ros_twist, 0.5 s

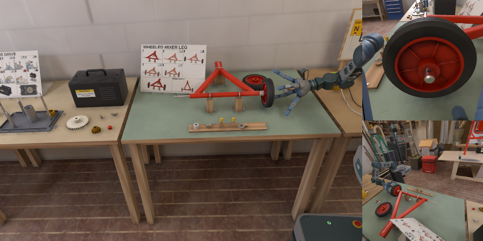R 396 -506 105, 98 10 -20, -9 -67 -74, 144, tips 0 -81 158, 124 0 138, 0 82 158, -124 0 138. Base. Camera 756 777 875, 11 -79 -60, -99 -9 -6

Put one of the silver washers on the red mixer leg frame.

twist: {linear: {x: -0.036, y: 0.215, z: 0.070}, angular: {x: -0.36, y: 0.60, z: 0.70}}
gripper: {position: 0.103}
thumb: {thumb_x: 0.000, thumb_y: 0.039, thumb_z: -0.001}
index: {index_x: 0.000, index_y: 0.000, index_z: 0.000}
middle: {middle_x: 0.000, middle_y: -0.040, middle_z: 0.001}
ring: {ring_x: 0.000, ring_y: 0.000, ring_z: 0.000}
cmd_vel: {linear: {x: 0.000, y: 0.000}, angular: {z: 0.000}}
